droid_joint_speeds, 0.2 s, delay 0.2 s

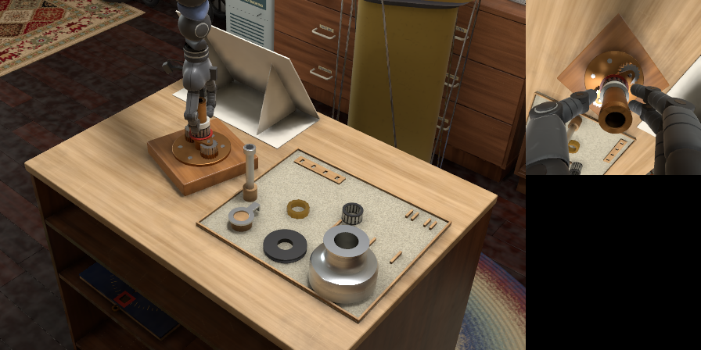R joints 105 65 -126 112 -68 -3 -45, 632 -487 143, 0 -1 -100, -100 1 0, 55, tips 0 -39 176, 15 38 178, -15 38 178. Torso joints 834. Base. Camera 2101 -10 1175, -77 -16 -62, -21 98 0

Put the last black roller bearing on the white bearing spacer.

[0.17, 0.05, 0.11, 0.10, -0.23, 0.11, 0.06, 0.64, 0.000, 0.000, 0.000, 0.000, 0.000, 0.000, 0.000, 0.000, 0.000, 0.000, 0.000, 0.000, 0.00]
